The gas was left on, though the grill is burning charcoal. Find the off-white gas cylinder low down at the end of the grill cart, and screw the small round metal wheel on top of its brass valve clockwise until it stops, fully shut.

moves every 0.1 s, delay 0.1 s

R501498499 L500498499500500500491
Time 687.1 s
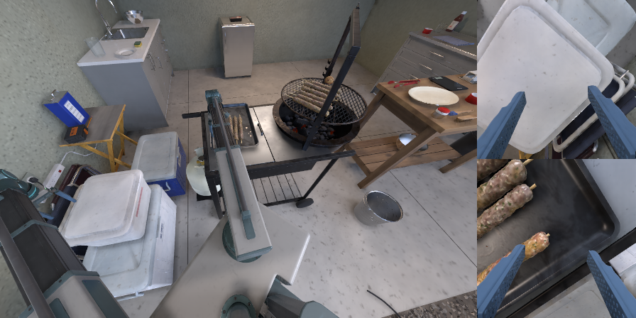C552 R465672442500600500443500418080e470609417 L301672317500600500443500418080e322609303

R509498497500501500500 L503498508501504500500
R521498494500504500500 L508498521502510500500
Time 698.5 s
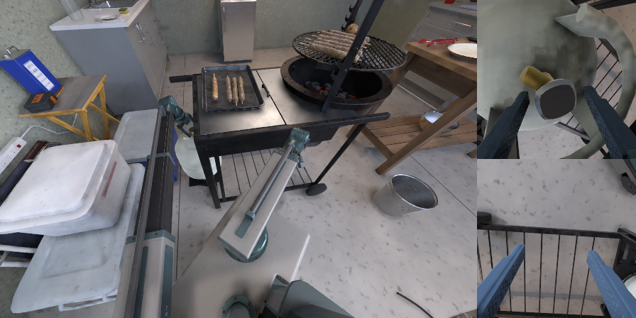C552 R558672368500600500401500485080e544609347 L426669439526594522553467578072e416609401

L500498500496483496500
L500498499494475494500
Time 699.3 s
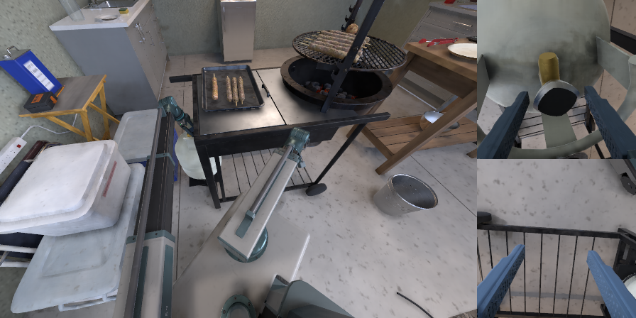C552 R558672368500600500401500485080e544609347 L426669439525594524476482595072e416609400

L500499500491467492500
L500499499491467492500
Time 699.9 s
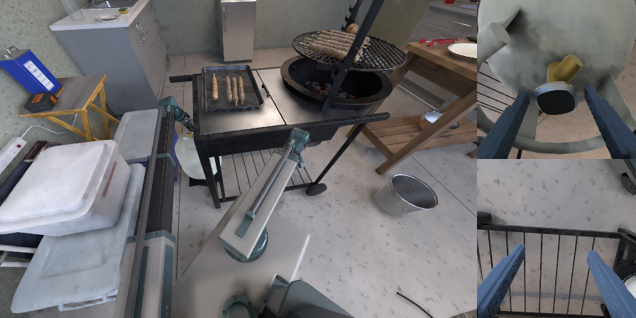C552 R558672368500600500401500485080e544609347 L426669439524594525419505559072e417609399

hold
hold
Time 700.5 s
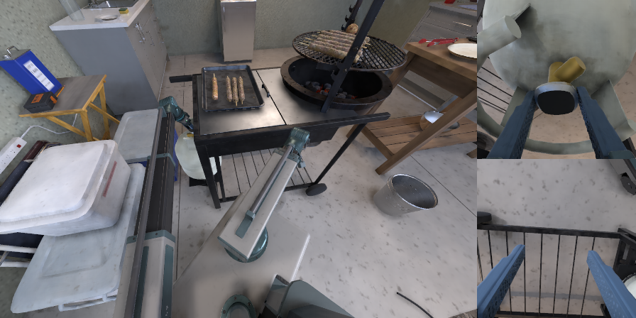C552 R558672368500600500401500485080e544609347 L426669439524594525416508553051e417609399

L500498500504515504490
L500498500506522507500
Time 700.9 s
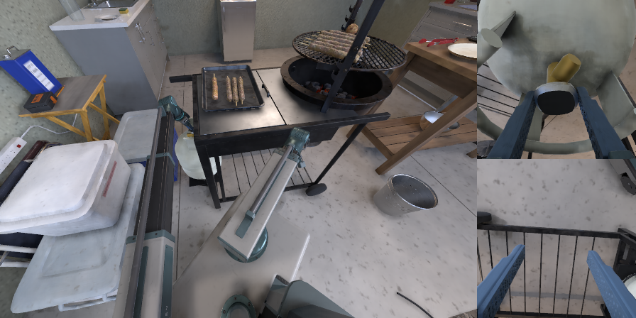C552 R558672368500600500401500485080e544609347 L426669439525594523430502572051e416609400

L500498500510529509500
L500498500511529509500
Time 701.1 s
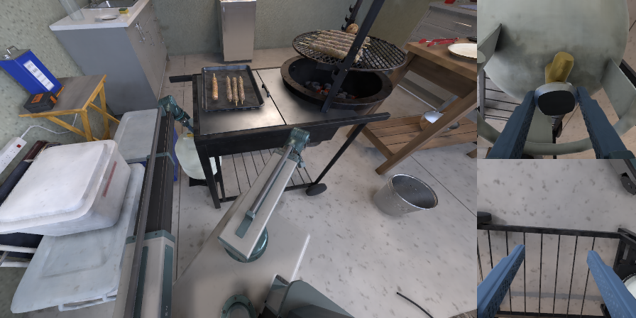C552 R558672368500600500401500485080e544609347 L426669439526594522448495585051e416609401

L500498500510529508500
L500497500511529508500
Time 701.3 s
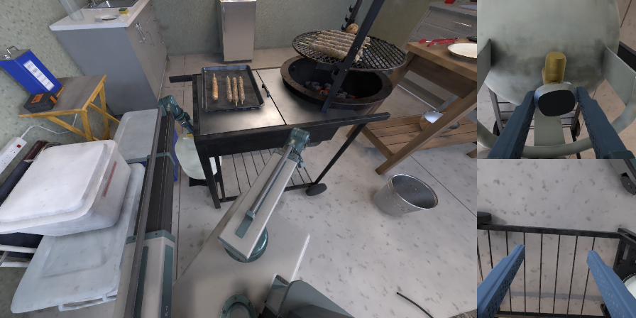C552 R558672368500600499401500485080e544609347 L426669439526594521468488594051e416609401

L500497500511529507500
L500497499510529507500
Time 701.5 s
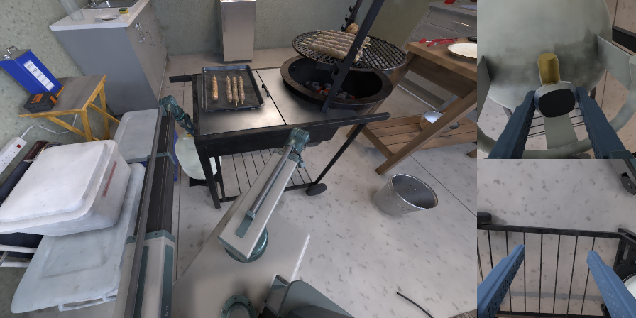C552 R558672368500600500401500485080e544609347 L426669439525594522489480597051e416609401

L500497499509529507500
L500497499508529506504
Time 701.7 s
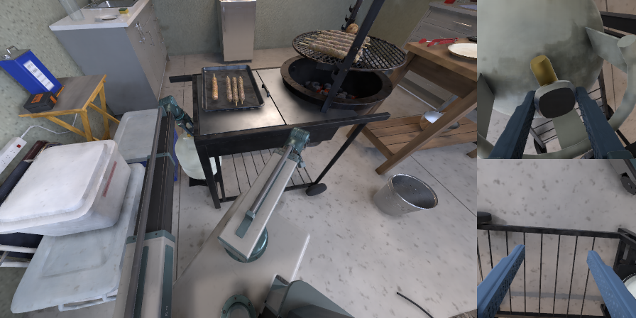C552 R558672368500600499401500485080e544609347 L426669439525594523511474596050e416609400

L500497499508528506500
L500497499508524505500
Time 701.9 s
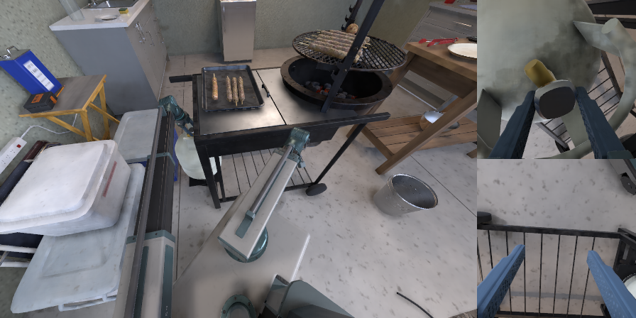C552 R558672368500600500401500485080e544609347 L426669439525594522533471590050e416609401

L500497499506519504500
L500497499504511502500
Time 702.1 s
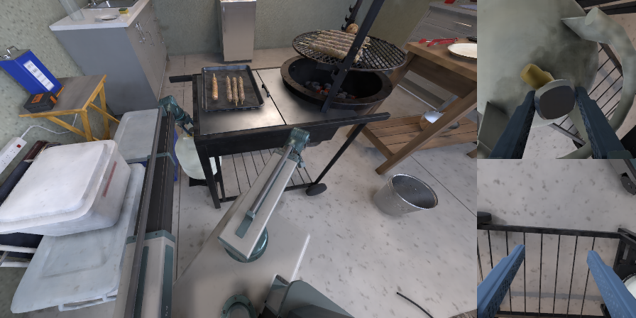C552 R558672368500600500401500485080e544609347 L426669439525594522548468582049e416609401

hold
hold
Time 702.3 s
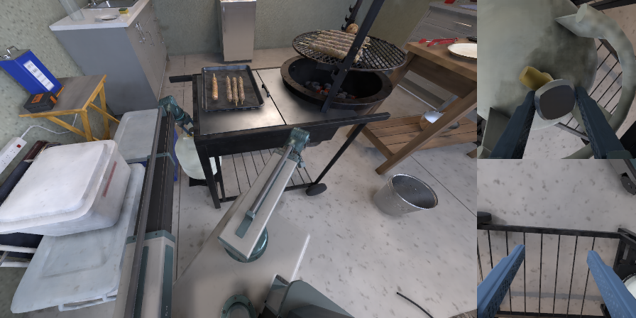C552 R558672368500600499401500485080e544609347 L426669439525594522553467578049e416609401

hold
hold
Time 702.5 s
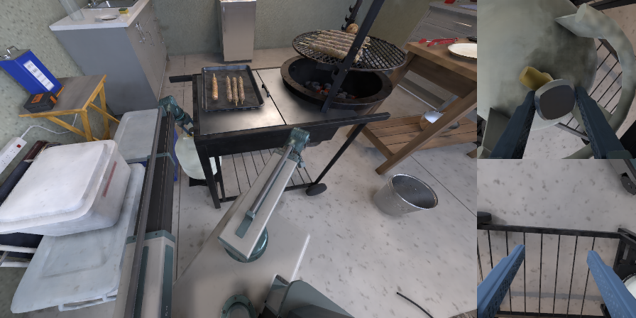C552 R558672368500600499401500485080e544609347 L426669439525594522553467578049e416609400

hold
L500497499500500499522
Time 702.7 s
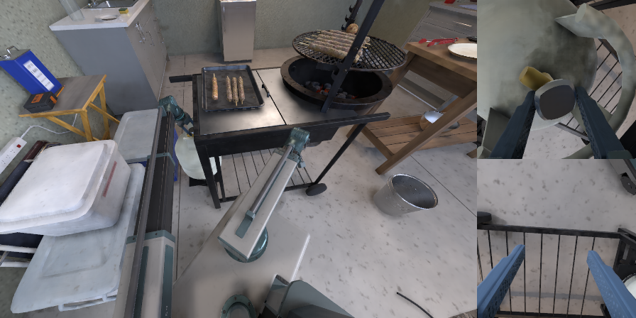C552 R558672368500600499401500485080e544609347 L426669439525594522553467578049e416609400

hold
hold
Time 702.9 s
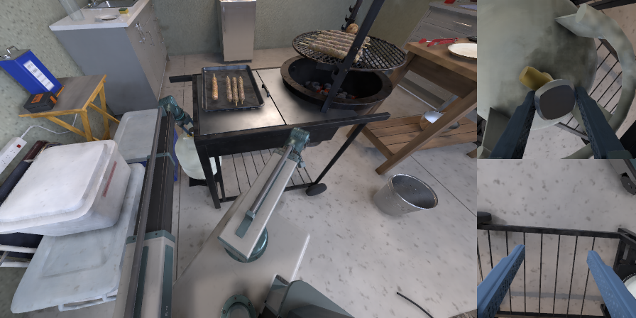C552 R558672368500600499401500485080e544609347 L426669439526594522553467578049e416609401

hold
hold
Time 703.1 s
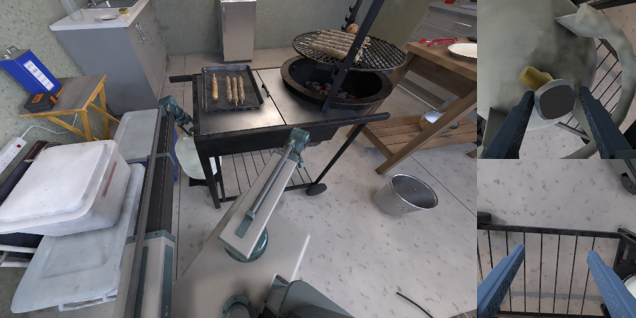C552 R558672368500600500401500485080e544609347 L426669439526594522553467578065e416609401

hold
L500498499500499500500
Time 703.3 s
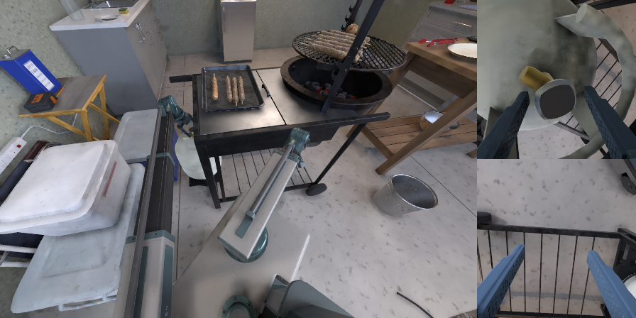C552 R558672368500600500401500485080e544609347 L426669439526594522553467578071e416609401

L500498499498492498500
L500498500496483496500
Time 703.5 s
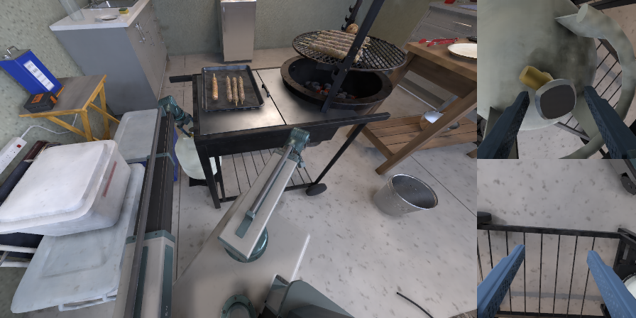C552 R558672368500600500401500485080e544609347 L426669439526594523551467579071e416609400

L500498500494475494500
L500498499492470493500
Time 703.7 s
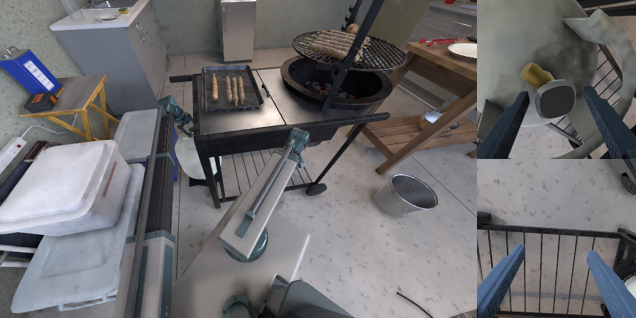C552 R558672368500600500401500485080e544609347 L426669439526594523532469589071e416609400

L500498499492467493500
L500498499492467493500
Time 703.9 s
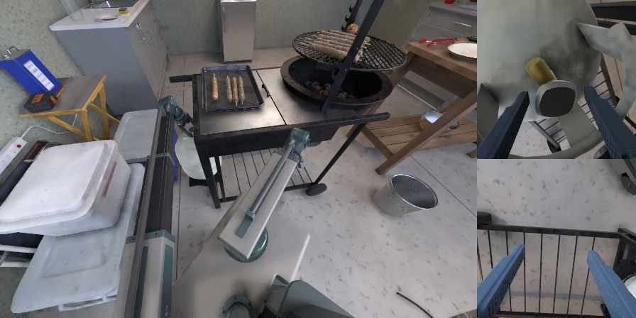C552 R558672368500600500401500485080e544609347 L426669439526594523514473595071e416609400

L500498499492467492500
L500498500492467492500
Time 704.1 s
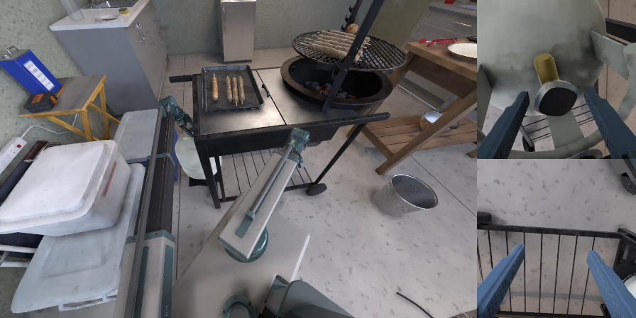C552 R558672368500600500401500485080e544609347 L426669439525594524488478597071e417609400

L500498500492467492500
L500498500492467492500
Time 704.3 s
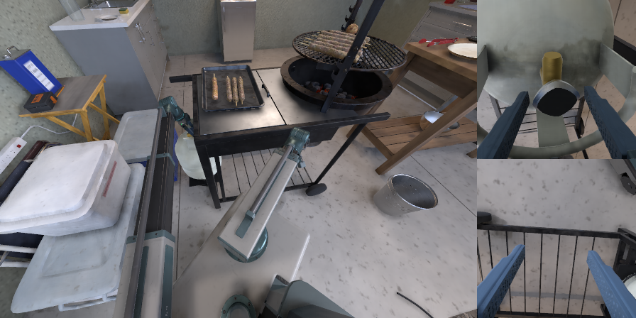C552 R558672368500600500401500485080e544609347 L426669439525594524464486592071e417609399

L500498499492468492500
L500498499492468492500
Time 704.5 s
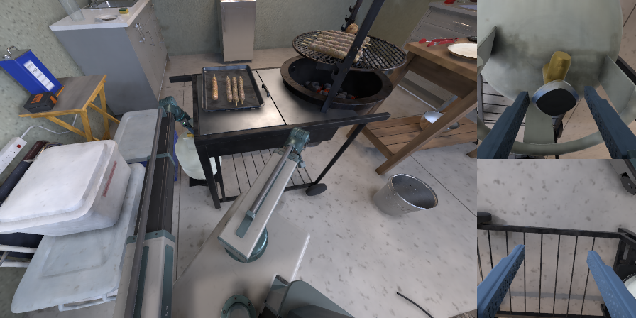C552 R558672368500600500401500485080e544609347 L426669439524594525442494581071e417609399

L500498499493472493500
L500498499494479494473
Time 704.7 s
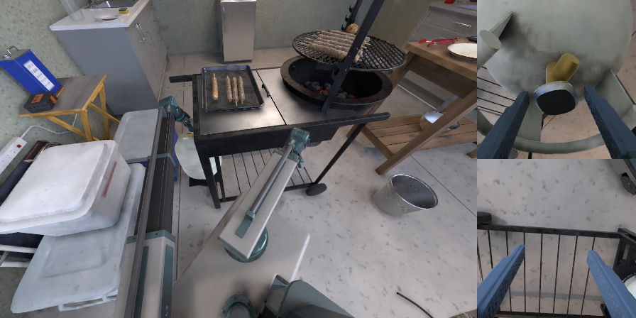C552 R558672368500600500401500485080e544609347 L426669439524594525424502565071e417609399

L500498499497489497500
L500498500499496499500
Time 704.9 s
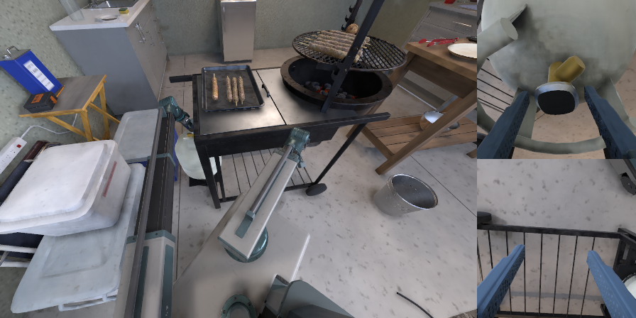C552 R558672368500600500401500485080e544609347 L426669439524594524416507554071e417609399

hold
hold
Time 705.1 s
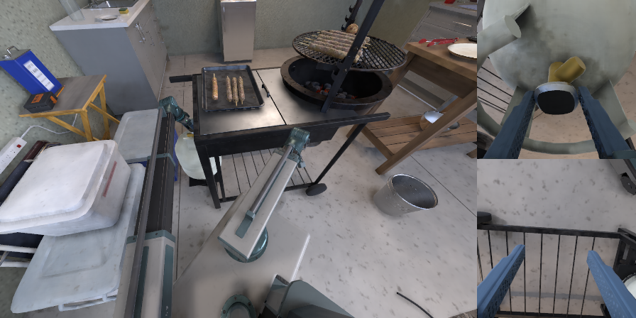C552 R558672368500600500401500485080e544609347 L426669439524594524416508553051e417609399

hold
L500498499501501501500
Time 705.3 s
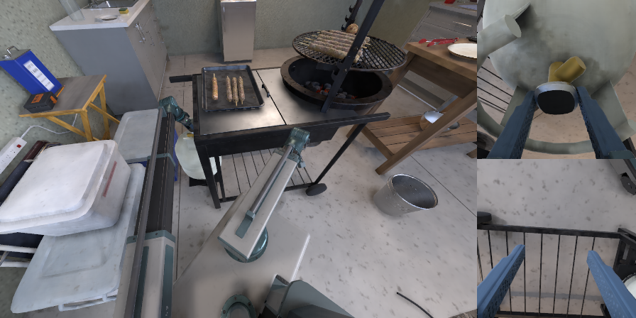C552 R558672368500600500401500485080e544609347 L426669439524594524416508553051e417609399

L500498499502507502500
L500498499504515504490
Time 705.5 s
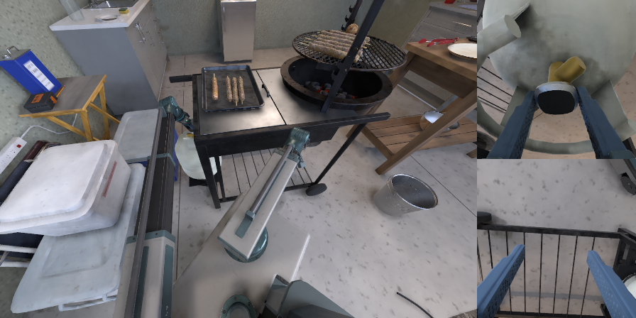C552 R558672368500600500401500485080e544609347 L426669439524594524416508554051e417609399

L500498499506522507500
L500498499508526508500
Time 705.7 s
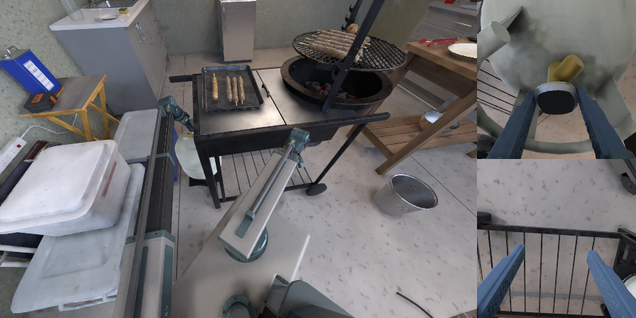C552 R558672368500600499401500485080e544609347 L426669439526594523424505565051e416609400

L500498499509528509500
L500498499511529509500
